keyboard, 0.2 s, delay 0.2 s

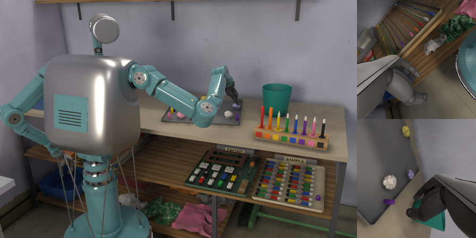R 281 585 1638, 50 87 -7, 14 -1 99, 16, tips 15 25 124, 15 69 126, 6 43 74. L -676 978 1634, -10 97 -24, -39 -26 -89, 46, tips 15 -16 124, 21 -77 125, 4 -77 125. Base. Camera 1456, -1 38 93, 100 4 0

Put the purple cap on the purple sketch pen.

R> a1 f9
